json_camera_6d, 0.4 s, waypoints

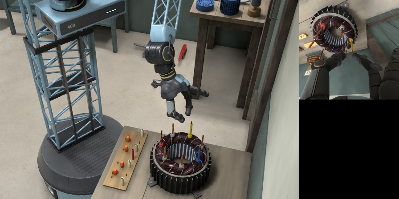R 135 57 1515, 36 81 47, 61 -58 54, 18, tips 0 -22 176, 30 124 158, 0 19 178, -30 124 158. Base. Camera 2140, 1 -73 -68
{"arm": {"position": [0.135, 0.057, 1.515], "rotation": [-0.708, -0.093, 0.700, 0.608, -0.585, 0.537], "gripper": 0.018, "thumb": [0.000, -0.022, 0.176], "index": [0.030, 0.124, 0.158], "middle": [0.000, 0.019, 0.178], "ring": [-0.030, 0.124, 0.158]}, "base": [0.000, 0.000, 0.000]}

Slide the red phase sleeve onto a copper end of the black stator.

{"arm": {"position": [-0.022, 0.060, 1.517], "rotation": [-0.652, -0.147, 0.744, 0.684, -0.537, 0.494], "gripper": 0.019, "thumb": [0.000, -0.022, 0.176], "index": [0.030, 0.124, 0.157], "middle": [0.000, 0.020, 0.178], "ring": [-0.030, 0.124, 0.157]}, "base": [0.000, 0.000, 0.000]}
